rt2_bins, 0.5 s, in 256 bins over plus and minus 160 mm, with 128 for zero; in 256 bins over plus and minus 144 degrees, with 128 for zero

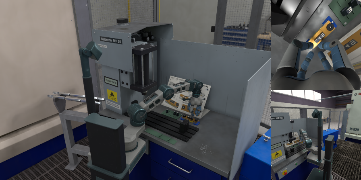R 648 -320 79, 0 0 -100, 96 -28 0, 29, tips 0 -24 157, 24 0 157, 0 24 158, -23 0 157. Base. Camera -967 -645 1034, 80 43 -42, 46 -89 -4

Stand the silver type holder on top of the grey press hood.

0 128 128 128 128 128 130 201 128 124 129 133 128 130 128 131 129 123 128 130 128 128 128
